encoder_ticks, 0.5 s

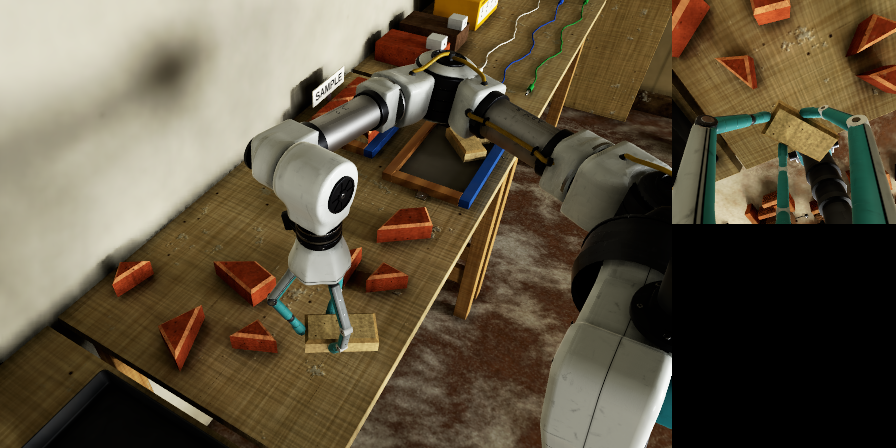R joints 101 21 -84 109 -86 95 48, 420 43 84, 0 1 -100, -77 -64 -1, 53, tips 0 -29 196, 31 16 199, -31 16 199. Torso joints 233. Base. Camera 110 427 774, 43 -59 -69, -81 -59 0
3200,2291,1090,3285,1071,3132,2590,53,0,-29,196,31,16,199,-31,16,199,233,0,0,2048

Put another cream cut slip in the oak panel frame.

3187,2537,1109,3384,1081,3152,2173,38,0,-8,191,-8,-2,186,9,-1,185,233,0,0,2048
